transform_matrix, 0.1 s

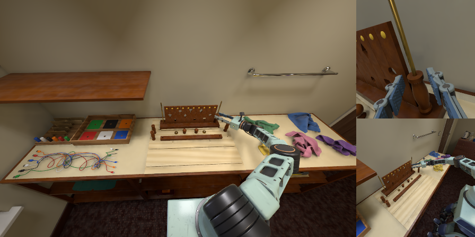R 703 -240 133, 75 63 -20, 64 -77 0, 46. Base. Camera 2 132 814, 71 -3 -70, -4 -100 0
matrix: 0.156 0.641 0.751 0.703 0.129 -0.768 0.628 -0.240 0.979 -0.001 -0.203 0.133; gripper: 0.046
base: 0.000 0.000 0.000

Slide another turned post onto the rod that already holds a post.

matrix: 0.168 0.630 0.758 0.683 0.140 -0.776 0.615 -0.258 0.976 0.003 -0.218 0.137
